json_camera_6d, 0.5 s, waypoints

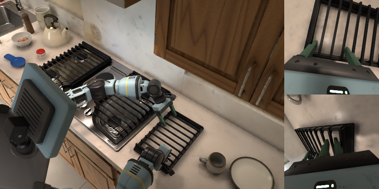R 120 309 1212, 38 24 89, -51 86 -1, 16. L 152 136 1385, 42 84 35, -64 55 -54, 88. Camera 2045, 0 -69 -72
{"right": {"position": [0.120, 0.309, 1.212], "rotation": [0.772, 0.446, -0.452, -0.506, 0.862, -0.015], "gripper": 0.016}, "left": {"position": [0.152, 0.136, 1.385], "rotation": [0.642, -0.005, -0.767, -0.640, 0.547, -0.539], "gripper": 0.088}}

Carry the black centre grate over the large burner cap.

{"right": {"position": [0.120, 0.309, 1.212], "rotation": [0.772, 0.446, -0.453, -0.506, 0.863, -0.014], "gripper": 0.016}, "left": {"position": [0.152, 0.141, 1.390], "rotation": [0.642, -0.005, -0.767, -0.640, 0.548, -0.539], "gripper": 0.048}}
